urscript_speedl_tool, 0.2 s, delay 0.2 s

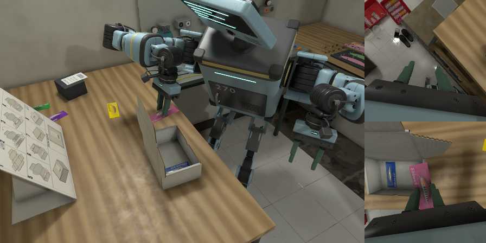R -79 571 767, -19 97 -13, -61 -1 80, 27. L 369 588 518, -16 94 -30, -88 0 48, 54. Base. Camera 1550, 0 63 77, 100 1 0

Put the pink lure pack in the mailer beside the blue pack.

speedl(in_tool([0.001, -0.244, 0.094, -0.17, -0.01, 0.54]), a=5) # right
rq_move(199) # right
speedl(in_tool([0.000, 0.000, 0.000, 0.00, 0.00, 0.00]), a=5) # left
rq_move(129) # left
set_base([0.000, 0.000, 0.00])
